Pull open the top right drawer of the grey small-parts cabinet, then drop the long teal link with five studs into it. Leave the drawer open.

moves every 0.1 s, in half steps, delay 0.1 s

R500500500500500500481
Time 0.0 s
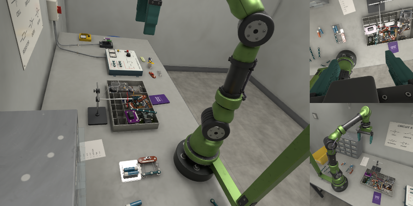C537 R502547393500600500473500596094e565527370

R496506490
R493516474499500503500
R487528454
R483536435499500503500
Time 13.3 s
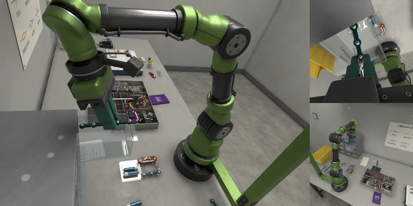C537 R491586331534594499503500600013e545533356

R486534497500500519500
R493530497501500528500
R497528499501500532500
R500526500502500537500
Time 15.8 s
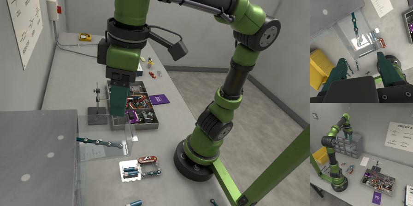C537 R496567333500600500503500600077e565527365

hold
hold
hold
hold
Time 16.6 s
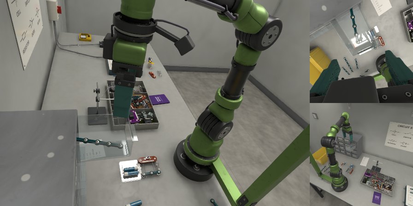C537 R497566333500600500503500600094e565527365

hold
hold
hold
hold
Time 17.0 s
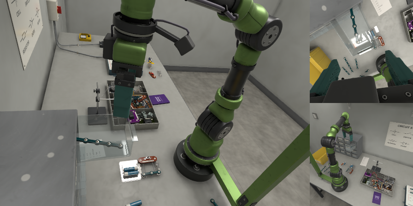C537 R497566333500600500503500600094e565527365

done
